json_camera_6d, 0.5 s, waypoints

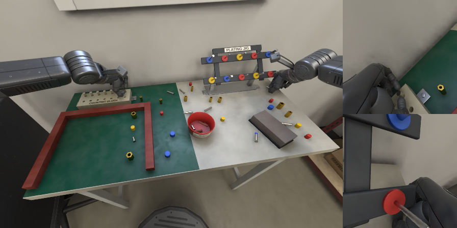R 460 -113 622, -10 58 81, 53 -66 54, 0, tips 18 35 105, 19 56 107, 6 43 73, -10 40 65, -21 39 58. L -205 -102 585, 9 57 82, -11 82 -56, 8, tips 17 -29 106, 18 -61 107, 7 -44 65, -10 -41 58, -22 -40 52. Base. Camera 406, -2 -64 -76
{"right": {"position": [0.460, -0.113, 0.622], "rotation": [-0.844, -0.479, 0.242, 0.527, -0.656, 0.540], "gripper": 0.000, "thumb": [0.018, 0.035, 0.105], "index": [0.019, 0.056, 0.107], "middle": [0.006, 0.043, 0.073], "ring": [-0.010, 0.040, 0.065], "little": [-0.021, 0.039, 0.058]}, "left": {"position": [-0.205, -0.102, 0.585], "rotation": [0.990, 0.043, -0.134, -0.112, 0.820, -0.561], "gripper": 0.008, "thumb": [0.017, -0.029, 0.106], "index": [0.018, -0.061, 0.107], "middle": [0.007, -0.044, 0.065], "ring": [-0.010, -0.041, 0.058], "little": [-0.022, -0.040, 0.052]}, "base": [0.000, 0.000, 0.000]}

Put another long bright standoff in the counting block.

{"right": {"position": [0.460, -0.115, 0.619], "rotation": [-0.844, -0.479, 0.243, 0.527, -0.656, 0.540], "gripper": 0.000, "thumb": [0.019, 0.041, 0.104], "index": [0.020, 0.051, 0.105], "middle": [0.006, 0.044, 0.067], "ring": [-0.010, 0.040, 0.059], "little": [-0.021, 0.041, 0.054]}, "left": {"position": [-0.175, -0.123, 0.542], "rotation": [0.976, -0.031, -0.217, -0.101, 0.814, -0.572], "gripper": 0.011, "thumb": [0.017, -0.028, 0.106], "index": [0.017, -0.065, 0.107], "middle": [0.007, -0.044, 0.074], "ring": [-0.010, -0.040, 0.064], "little": [-0.021, -0.039, 0.058]}, "base": [0.000, 0.000, 0.000]}
